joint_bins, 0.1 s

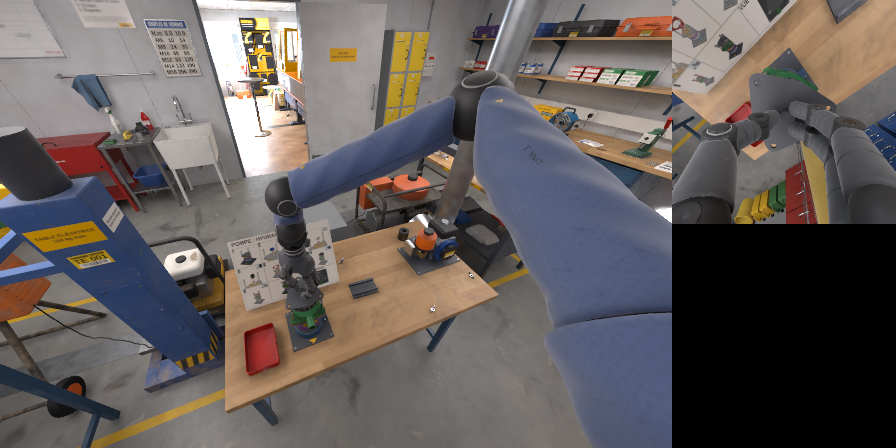R joints 104 7 -112 114 -66 4 -53, 575 121 254, 0 0 -100, -36 -93 0, 10, tips 0 -16 176, 15 16 178, -15 17 178. Torso joints 877. Base. Camera 144 -1 883, 77 1 -63, 2 -100 0

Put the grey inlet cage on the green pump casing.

127 128 127 128 129 125 127 0 128 128 128 128 128 128 128 128 128 128 128 128 128
